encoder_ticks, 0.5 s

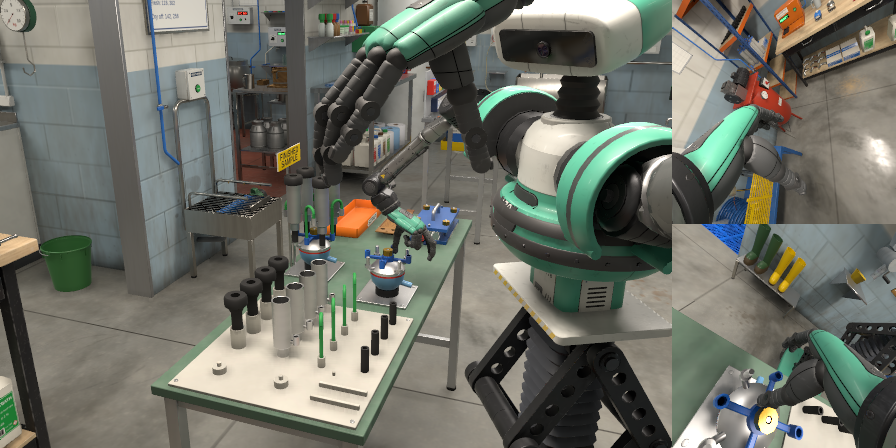R joints 32 97 -81 74 -68 83 -3, 102 -636 133, -1 -1 -100, -89 46 1, 88, tips 26 -3 125, 24 100 126, 6 100 125, -10 40 66, -21 39 59. L joints 15 114 20 89 112 -87 7, 381 457 669, 0 1 -100, -100 0 0, 96, tips 15 12 123, 21 -106 124, 4 -106 125, -13 -107 122, -28 -104 102. Torso joints 385. Base. Camera 485 903 780, -10 -94 -34, -99 11 -1
2411,3149,1126,2889,1271,2988,2010,88,26,-3,125,24,100,126,6,100,125,-10,40,66,-21,39,59,2224,3343,2278,3057,3320,1061,2123,96,15,12,123,21,-106,124,4,-106,125,-13,-107,122,-28,-104,102,385,0,0,2048

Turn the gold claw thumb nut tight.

2424,3109,1155,2847,1249,3026,2014,92,9,-7,123,24,100,125,6,100,125,-10,40,66,-21,39,59,2222,3345,2279,3058,3321,1062,2125,96,15,12,123,21,-106,124,4,-106,125,-13,-107,122,-28,-104,102,385,0,0,2049
